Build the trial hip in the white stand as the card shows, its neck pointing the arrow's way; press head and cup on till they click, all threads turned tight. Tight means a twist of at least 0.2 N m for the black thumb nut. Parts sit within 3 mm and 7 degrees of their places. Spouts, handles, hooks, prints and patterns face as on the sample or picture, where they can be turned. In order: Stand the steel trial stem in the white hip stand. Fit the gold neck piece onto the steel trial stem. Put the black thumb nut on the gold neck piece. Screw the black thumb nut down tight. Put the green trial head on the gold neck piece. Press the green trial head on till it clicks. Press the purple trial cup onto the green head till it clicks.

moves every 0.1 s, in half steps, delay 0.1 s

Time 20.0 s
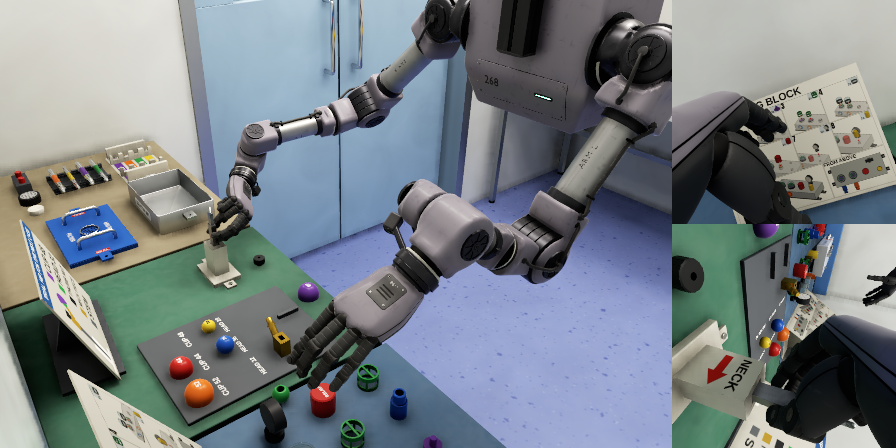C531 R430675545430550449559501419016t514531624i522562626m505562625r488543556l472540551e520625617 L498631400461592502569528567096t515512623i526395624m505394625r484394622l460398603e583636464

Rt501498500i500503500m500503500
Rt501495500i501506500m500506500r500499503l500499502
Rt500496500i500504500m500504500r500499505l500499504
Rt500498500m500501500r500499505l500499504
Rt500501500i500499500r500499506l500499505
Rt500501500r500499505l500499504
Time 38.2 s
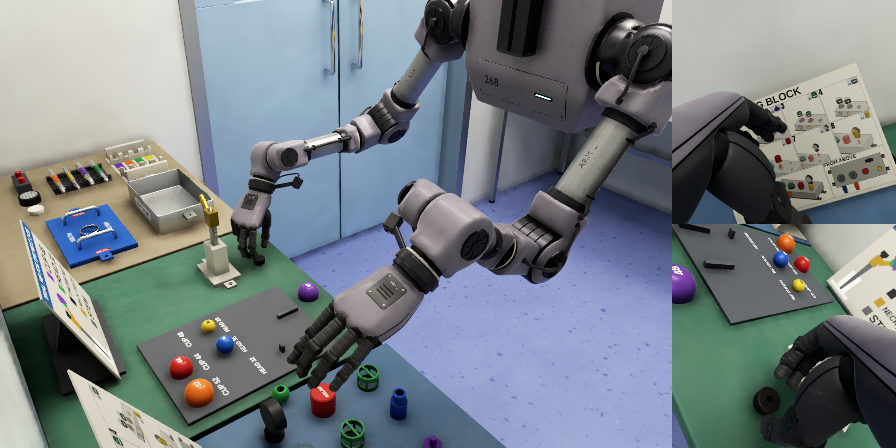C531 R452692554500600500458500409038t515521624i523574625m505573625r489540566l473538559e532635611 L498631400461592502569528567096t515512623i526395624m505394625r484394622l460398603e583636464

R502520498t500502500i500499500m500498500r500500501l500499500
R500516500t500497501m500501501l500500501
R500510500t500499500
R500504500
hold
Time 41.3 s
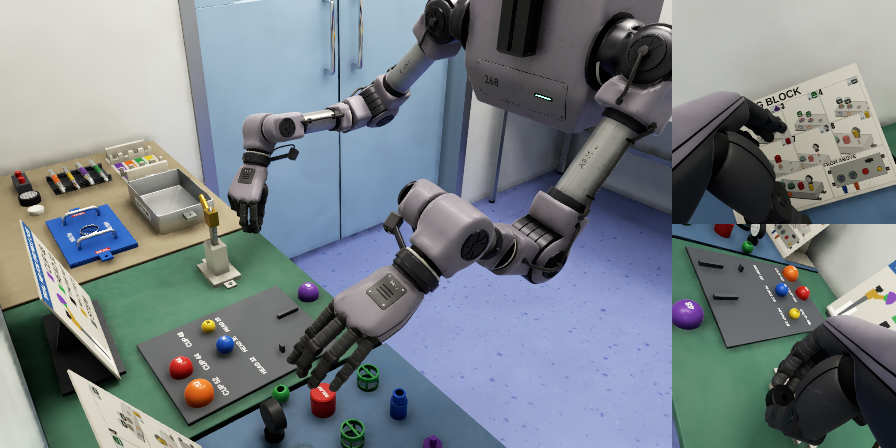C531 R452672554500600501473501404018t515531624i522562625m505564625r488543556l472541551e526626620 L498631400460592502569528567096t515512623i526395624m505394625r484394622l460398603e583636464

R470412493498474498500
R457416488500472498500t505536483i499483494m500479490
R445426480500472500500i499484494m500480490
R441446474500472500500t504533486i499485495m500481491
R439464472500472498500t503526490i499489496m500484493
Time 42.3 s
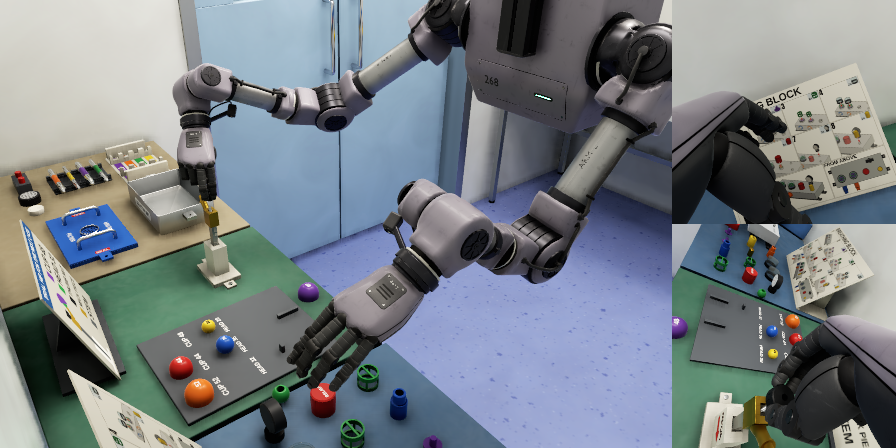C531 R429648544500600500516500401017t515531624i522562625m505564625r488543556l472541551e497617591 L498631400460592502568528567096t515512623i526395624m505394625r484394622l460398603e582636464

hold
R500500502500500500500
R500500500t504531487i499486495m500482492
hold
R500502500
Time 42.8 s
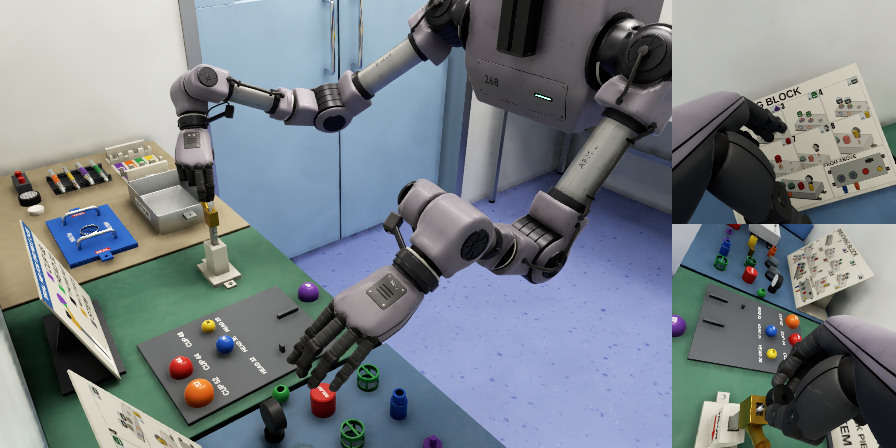C531 R428648544500600500517500401018t515531624i522562625m505564625r488543556l472541551e496617589 L498631400460592502569528567096t515512623i526395624m505394625r484394622l460398603e583636464

R500504500t503530488
R502506502
R504510502t503525490i499489496m500485493
R502512502
R502516502
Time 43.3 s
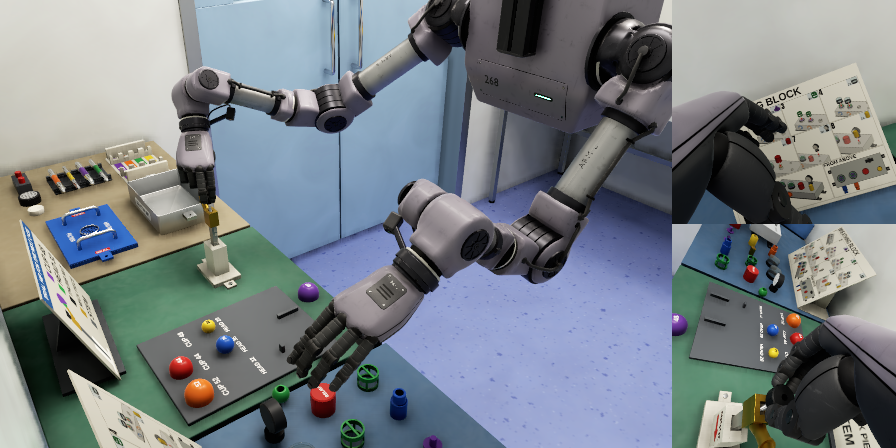C531 R429649544500600500517500401018t515531624i522562625m505564625r488543556l472541551e497617590 L498631400461592502569528567096t515512623i526395624m505394625r484394622l460398603e583636464

R502516502t503526490i499488496m500484493
R502514502t503528489i499487495m500483492
R500510500
hold
R500504500t502525490i499489496m500485493
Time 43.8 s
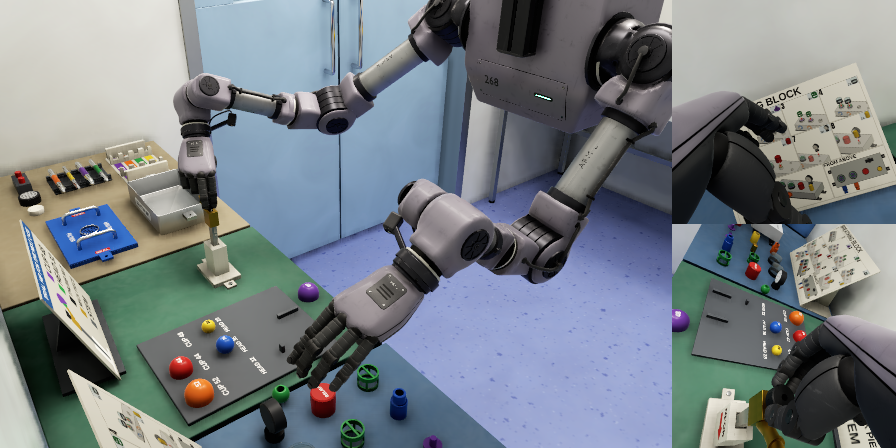C531 R429653544500600500517500401018t515531624i522562625m505564625r488543556l472541551e498619590 L498631400460592502569528567096t515512623i526395624m505394625r484394622l460398603e583636464

R500502500t502524492i499490497m500486494
Rt502526490i499489496m500485493
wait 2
R500500500500520500500t501514496i500494498m500492497
R500500498500544500500t501500500i500500501m500499500
R502502500502574500500t500499500i500501500m500501500
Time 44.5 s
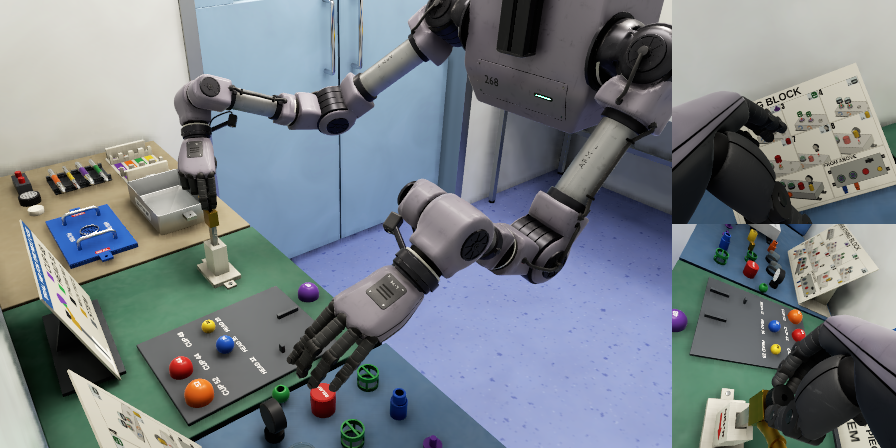C531 R429653544500600500511500401018t515530624i522562625m505564625r488543556l472541551e499619591 L498631400460592502569528567096t515512623i526395624m505394625r484394622l460398603e583636464

R500502500502598500500m500499500
R502502498500610500500t500501500
R500502498500612502500m500499499r500497510l501497509
R500502498500612502500t501507499i500498500m500496499l501497508
R500502498500614502500t502513497i500495499m500493498r500499504l500499503
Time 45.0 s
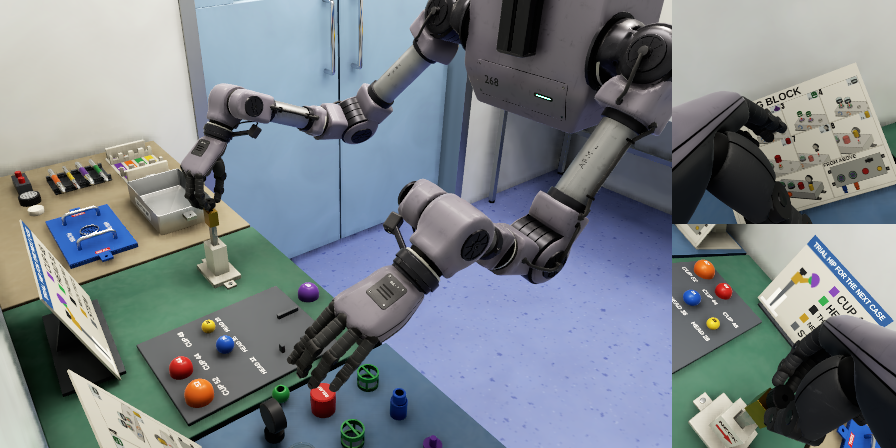C531 R429653544501600500432501426022t515528624i522564625m505566626r488542558l472539553e512630597 L498631400461592502569528567096t515512623i526395624m505394625r484394622l460398603e583636464

R498500498502614502500t502516495i499493498m500492497r500500497l500500498
R498500500502614500500t501512496i500494498r500500497
R498500500502614500500t501509498i500495499m500494498r500500497l500500498
R498500500504610500500t501506498i500497499m500496498
R500500498504588500500t500503500i500499500m500499500r500501500l500501500
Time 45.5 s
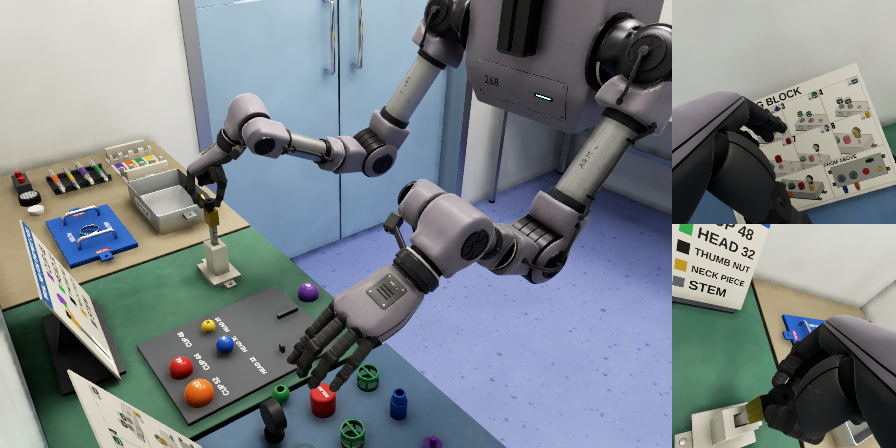C531 R429653543500600498402500521019t515531624i522563625m505566625r489540561l473538555e520638570 L498631400461592502569528567096t515512623i526395624m505394625r484394622l460398603e582636464

R500500498504558500500t500501500i500501500m500501500r500500502l500500501
R502500500502512500500t500500499
R502500502502470498500t501500500i500501500
R502502502500430498500t500499500i500501500m500501500
R502500502500402500500t500497500i500503500m500503500
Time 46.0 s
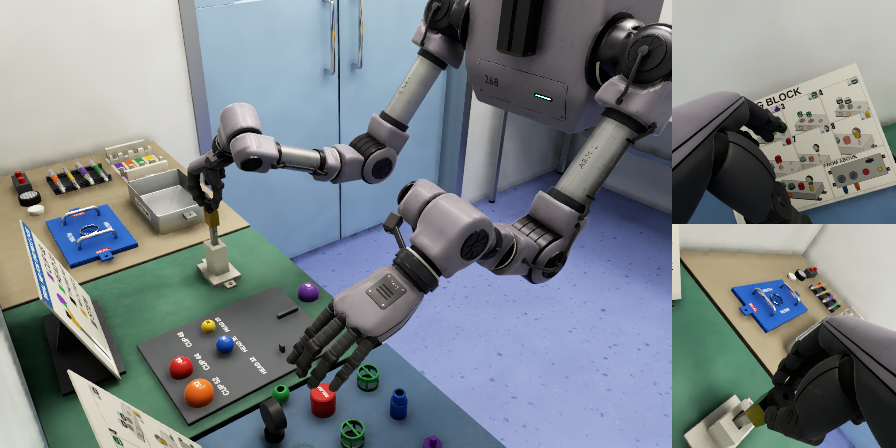C531 R428653543500600500414500552022t515529624i522565625m505568626r489540562l473538556e519636561 L498631400461592502569528567096t515512623i526395624m505394625r484394622l460398603e583636464

R504500502500390500500t499496500i500503500m500504500
R502500502500384500500t500497500m500502500
R500498502498384500500l500500501
R502498502498384500500t500499500i500501500m500499500r500500502l500500502
R502498502498384498500t500499500r500500503l500500502
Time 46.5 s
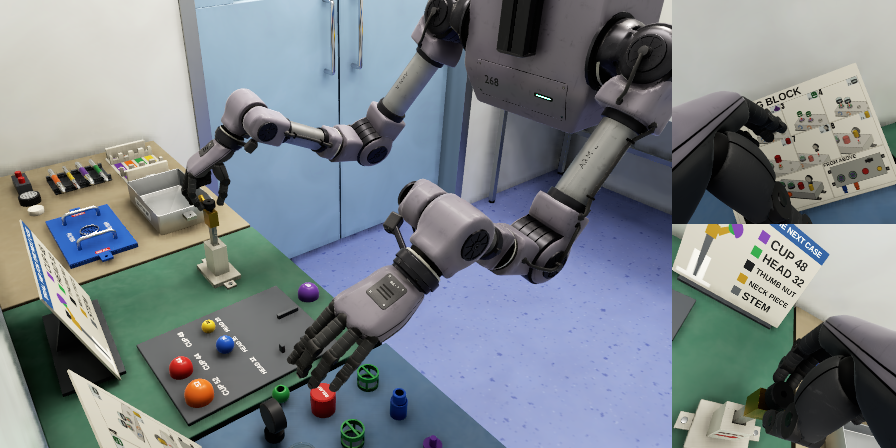C531 R429654544500600501409501459029t515525624i522568625m505571626r489540562l473538556e518636588 L498631400461592502569528567096t515512623i526395624m505394625r484394622l460398603e583636464

R500498502498386498500i500501500l500500502
R500496502496388498500t500499500r500500502
R500496502496392498500t500501500i500499500m500497499r500500502l500500502
R498496500496412500500t500504500i500496500m500494499
R498498498498440500500i500496500
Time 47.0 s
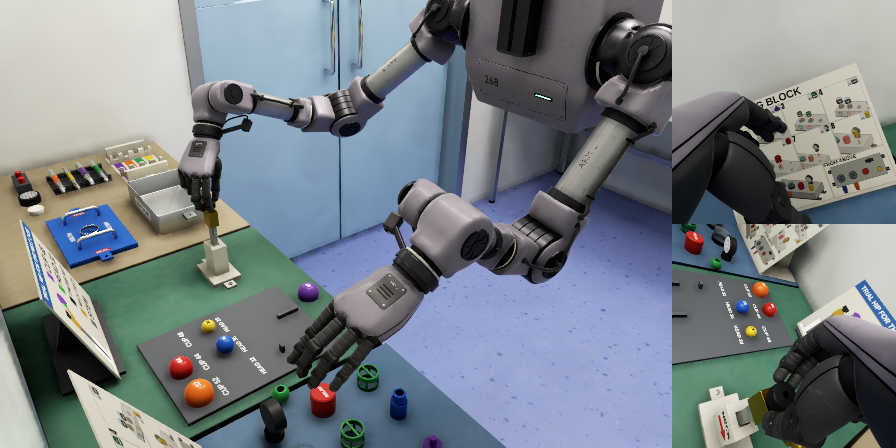C531 R429654544500600501488501401030t515525624i522569625m505570626r489540565l473538559e503622596 L498631400460592502569528567096t515512623i526395624m505394625r484394622l460398603e582636464

R502500500500486498500t500501500i500499500m500499500
R502500500500532498500t501509498i500496499m500496499r500500499l500500499
R502502500500572500500t501517495i499492498m500492497r500500497l500500497
R502502498500598500500t501515496i499493498m500493497
R502500496500612500500t502515496i499493498m500492497r500500497l500500498
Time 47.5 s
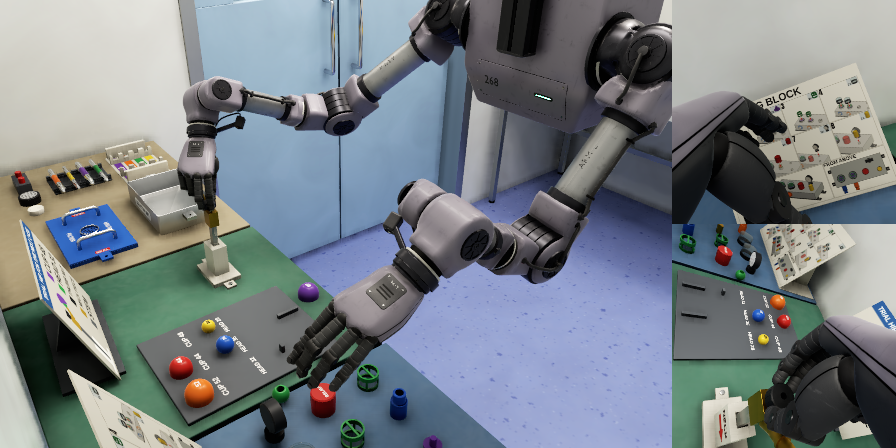C531 R429653544500600501487501401020t515530624i522565625m505565625r489540565l473538559e503622596 L498631400460592502569528567096t515512623i526395624m505394625r484394622l460398603e583636464

R500500496500614502500t503516495i499492498m500491497r500500497l500500498
R500500496500614502500t503518494m500490496l500500498
R500500498500614502500t503520493i499490497m500488496r500500497l500500498
R498500498500616502500i499489497l500500498
R498500498502614500500t502518494i499490497m500489496r500501497l500501498
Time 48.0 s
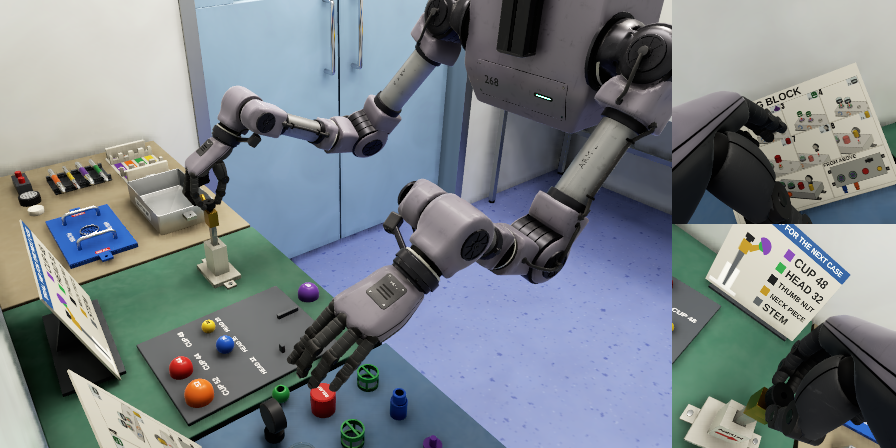C531 R429653544500600500408500460019t515531624i522565625m505565625r489541560l473538555e518635589 L498631400461592502569528567096t515512623i526395624m505394625r484394622l460398603e582636464

R498500498502612500500t502517495m500490496r500501497l500501498
R500500498502610500500t502512497i499494498m500494498r500500499
R500500498504588500500t501504499i500498499m500498499r500499501l500499500
R500500498504558500500t500500499i500501500m500501500r500499502l500499501
R500500500502512500500t500500499
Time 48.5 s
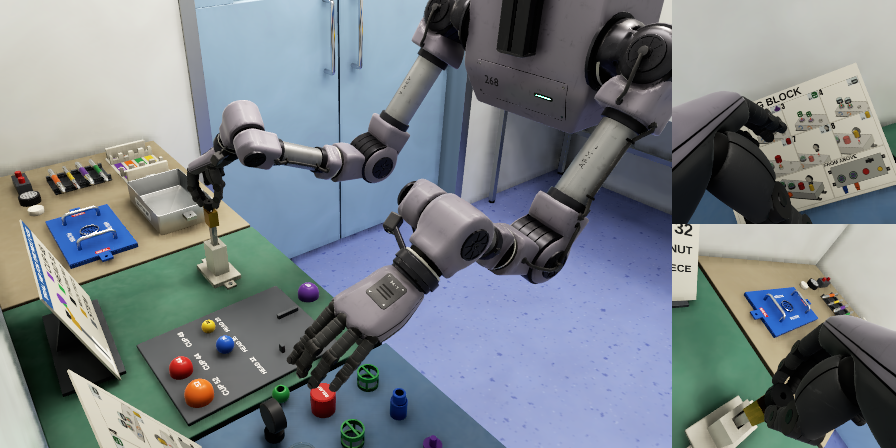C531 R428653543500600499415500552020t515530624i522565625m505565625r488541558l473539553e519636561 L498631400460592502568528567096t515512623i526395624m505394625r484394622l460398603e582636464

R502500500500470500500i500501500l500500501
R502500502500430500500t500499500i500501500m500501500
R502500502500402500500t500497500i500503500m500503500
R502500502500390500500i500503500m500504500
R502500502500384500500m500502500
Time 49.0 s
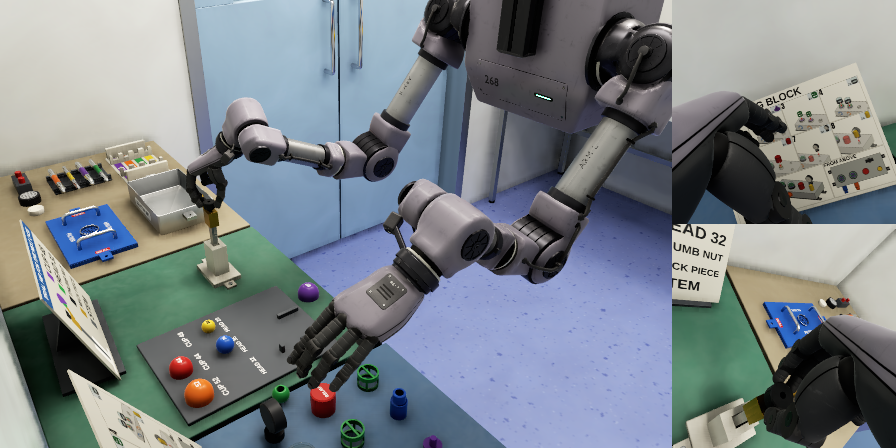C531 R429654543500600500402500520025t515527623i522567625m505567625r489540559l473538554e520638570 L498631400461592502569528567096t515512623i526395624m505394625r484394622l460398603e583636464

R502498502498386500500t500499501r500500502l500500502
R502498502498388498500t500499501r500500505l500500503
R502498502498386498500t500499501r500500505l500500504
R500498502498386498500t500499500r500500504
R498498502496386498500
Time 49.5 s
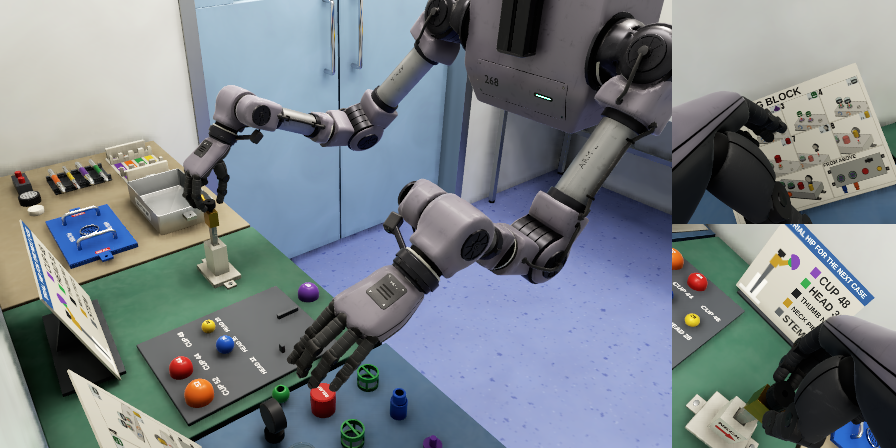C531 R429654544500600502433501425030t515525624i522569625m505570625r489540563l473538557e513630597 L498631400460592502569528567096t515512623i526395624m505394625r484394622l460398603e583636464

R498496502496392498500t500502500i500499500m500498500r500500502l500500501
R498496500496410500500t500505500i500496500m500495500
R500498498498442500500m500495500
R502500498500488498500i500496500
R502500500500530498500t501507498i500498499m500497498r500500499
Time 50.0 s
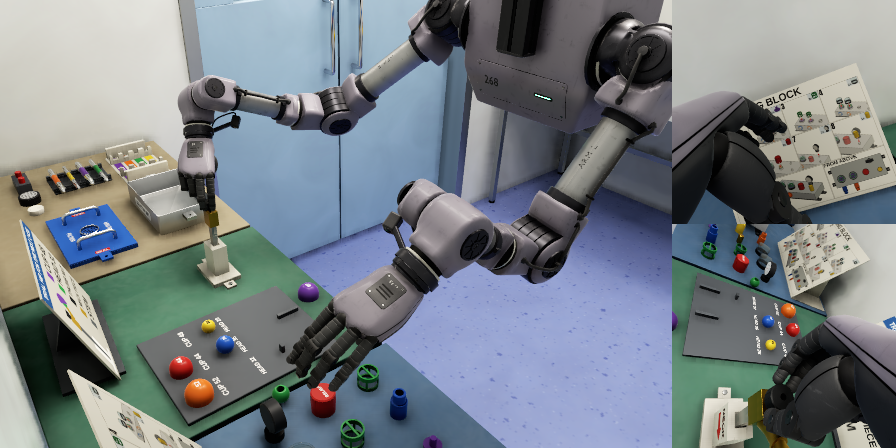C531 R429653544499600500511500401023t515528624i522566625m505566626r489540566l473538559e499620591 L498631400460592502568528567096t515512623i526395624m505394625r484394622l460398603e582636464

R502502502500572500500t501515496i500495499m500493497r500500497l500500497
R502502500502600500500t501512497i500496499m500494498
R502500496500610500500t502512496i500495498m500493497r500500497
R500500496498612502500t502513496i500494498m500491497r500500497l500500498
R500500496500614502500t502514495i500494498l500500498
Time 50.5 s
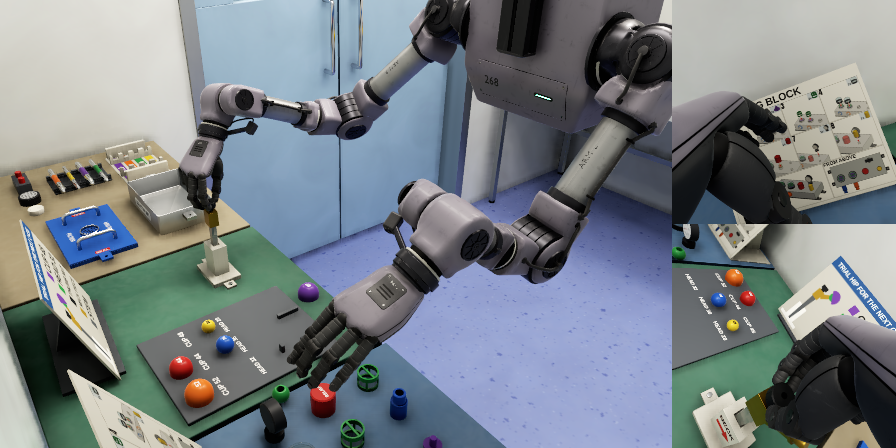C531 R429653544501600501449501414020t514531624i522565625m505566625r489540563l473538556e509627599 L498631400461592502569528567096t515512623i526395624m505394625r484394622l460398603e583636464

R500500496500614502500t502517494i499492498m500490496r500500497l500500498
R498500496500614502500t503519493i499491497m500489495l500501498
R498500498500614500500r500501497l500501498
R498500498502616500500l500501498
R498498498504612500500t502515495i499493498m500492497
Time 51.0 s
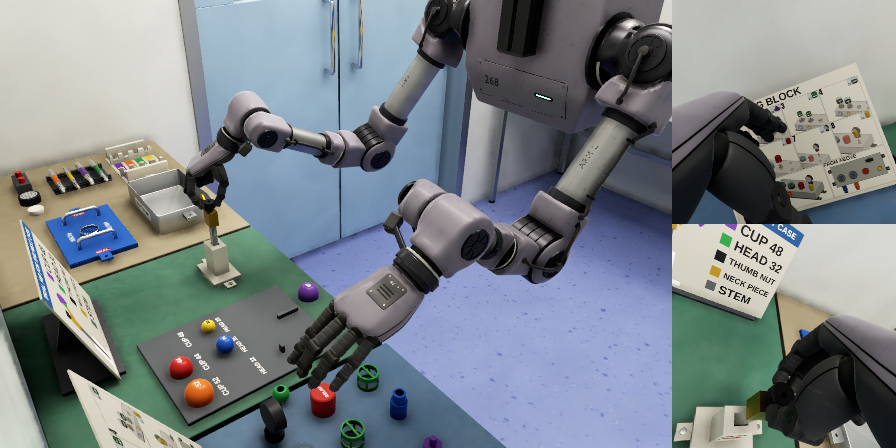C531 R429654543500600499400500499019t515531623i522564624m505565625r488541559l473539553e520638577 L498631400461592502569528567096t515512623i526395624m505394625r484394622l460398603e582636464

R500498498504588500500t500505499i500498500m500497500r500499501l500500501
R500498500502560502500t499500500i500501500m500501500
R500498500502534500500t500499500
Ri500501500m500501500
R500500500t500499500i500501500m500501500
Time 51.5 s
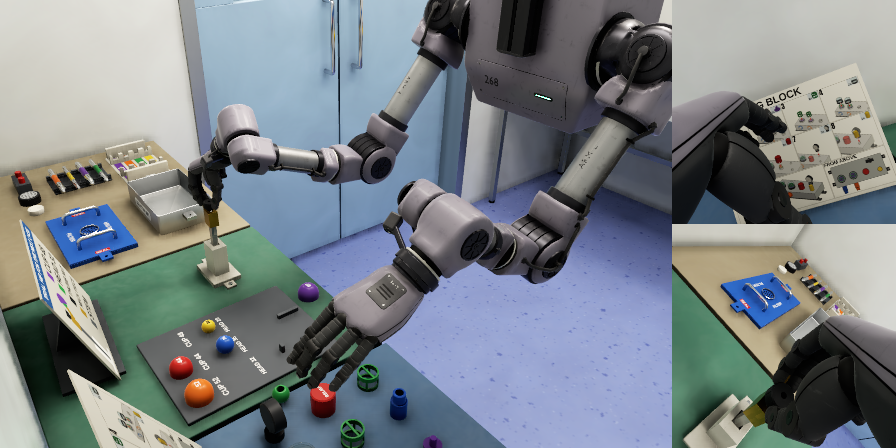C531 R428653543500600500423500563022t514529624i522566624m505567625r489540559l473539553e518635558 L498631400460592502569528567096t515512623i526395624m505394625r484394622l460398603e582636464

Rt500499500i500502500m500502500
R500500500500496500500t500499500
R500500500500480500500
R502500500500458500500t500497500r500500503l500499502
R502502502500428500500r500500505l500499504
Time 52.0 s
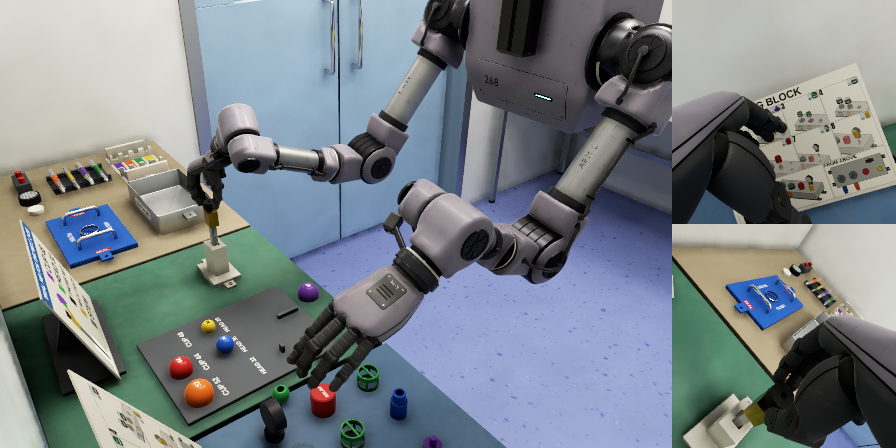C531 R428653543500600500417500556026t515528624i522568625m505569625r489540559l473539553e518635559 L498631400460592502569528567096t515512623i526395624m505394625r484394622l460398603e583636464

R502500502498402500500t500497501i500501501m500501500r500500505l500499504
R502500502498390500500r500500504l500499503
R502498502498388500500l500500502
R502498502498386500500i500501500
R500498502498388500500r500500501l500500501
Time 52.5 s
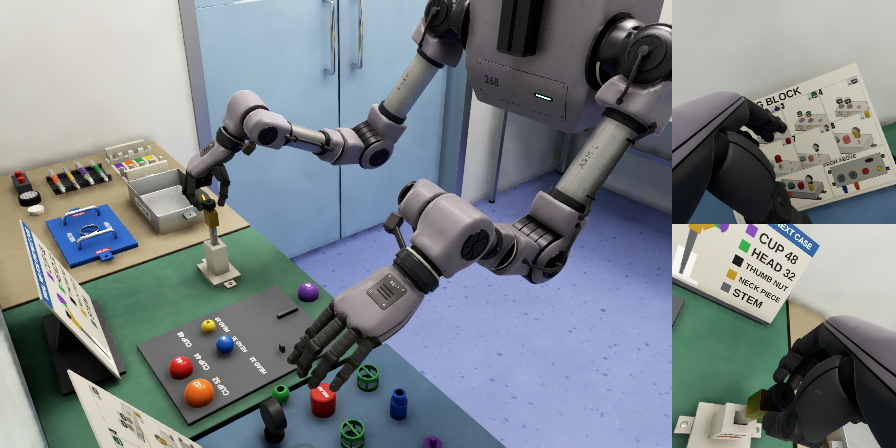C531 R429654543500600501405500468030t514524625i522569625m505570625r489540565l473538559e519637582 L498631400461592502569528567096t515512623i526395624m505394625r484394622l460398603e583636464

R500498502498386498500
R500498504498386498500
R498498504498386498500
R498498502496392498500t501503500i500498500m500499500
R500496500496414498500t501506500i500495500m500495500
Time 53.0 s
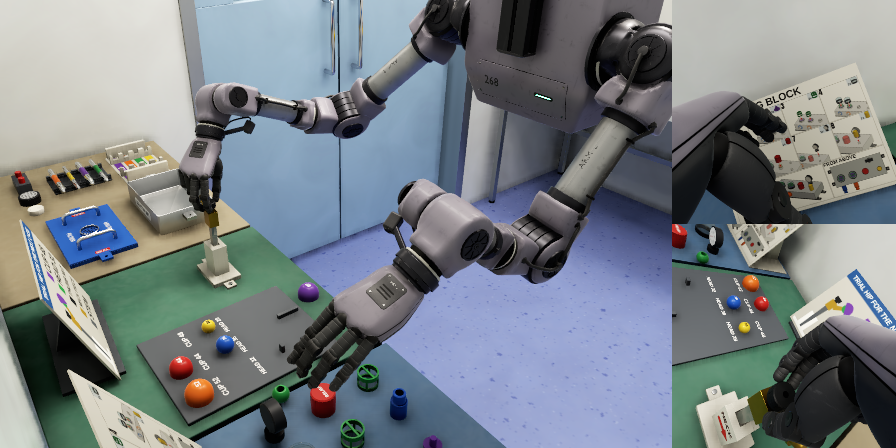C531 R429654544500600501479501402031t514524625i523570625m505570625r489540566l473538559e506625598 L498631400460592502569528567096t515512623i526395624m505394625r484394622l460398603e583636464

R500496500498444500500
R500500500500488500500t500503500i500496500m500496500
R500500500500530498500t500507498i500497499m500498499r500500499
R502502500500572498500t501515495i500494498m500495497r500500497l500500498
R502502500502600500500t502517495i500494498m500493497
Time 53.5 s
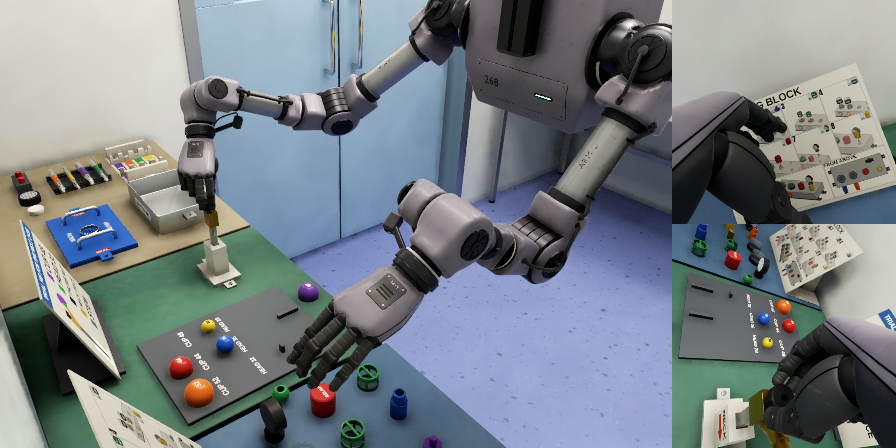C531 R429653544500600500495500400021t515530624i522565625m505567625r489540565l473538559e500620593 L498631400460592502569528567096t515512623i526395624m505394625r484394622l460398603e583636464

R502500498500610502500t502513496r500500497l500500497
R500500496500614502500t502515495i499492498m500491497r500500497
R498500496500612502500l500500498
R498500496500612502500r500500497l500500498
R498500498500614502500t502514495i499493498m500492497l500500498
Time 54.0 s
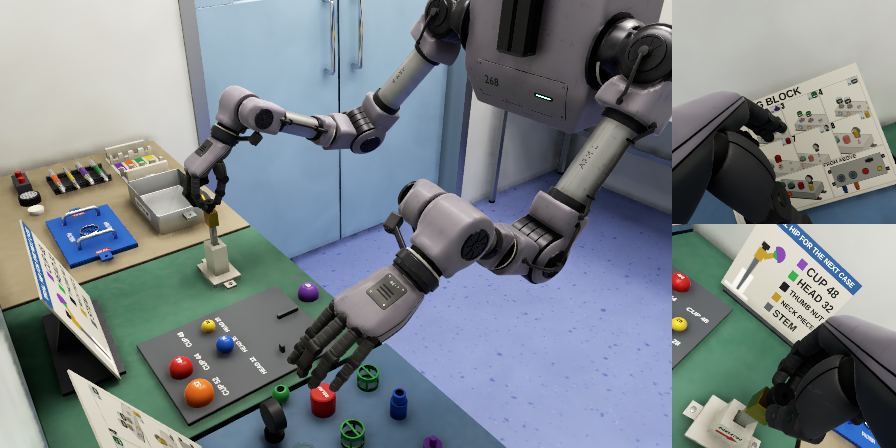C531 R429654543500600500413500450019t515531624i522564625m505566625r489540561l473538555e515633594 L498631400461592502569528567096t515512623i526395624m505394625r484394622l460398603e583636464

R498500500502616500500t502514496r500501497l500501498
R498500500502616500500
R498500498504610500500t502511497i500495499m500494498l500500499
R500500498504586500500t501504499i500499500m500498500r500499501l500499500
R500498498502556500500t500500499i500501500m500501500l500499501
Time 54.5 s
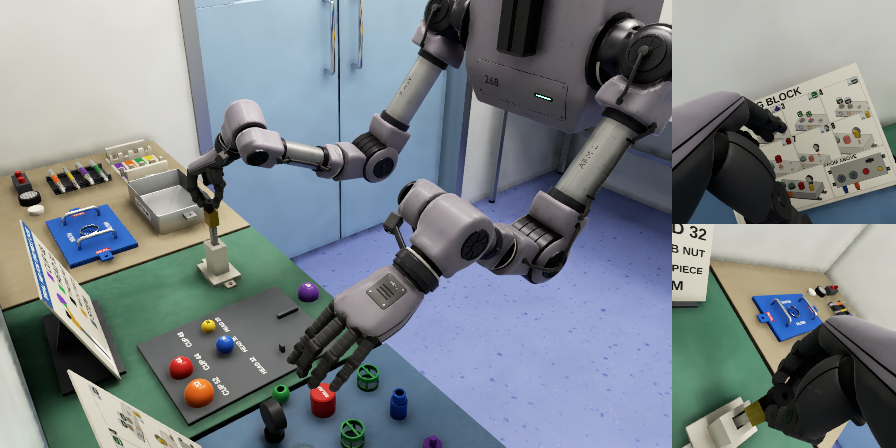C531 R428654543500600499412500547020t515531624i522565625m505567625r488541557l473538553e520638565 L498631400461592502568528567096t515512623i526395624m505394625r484394622l460398603e582636464

R500500500502512498500t500499500
R502500502502468498500i500501500m500501500
R502500502502428498500t500499500i500501500m500501500
R502502502500402500500t500498500i500503500m500503500
R502500502500390500500t500497500m500502500
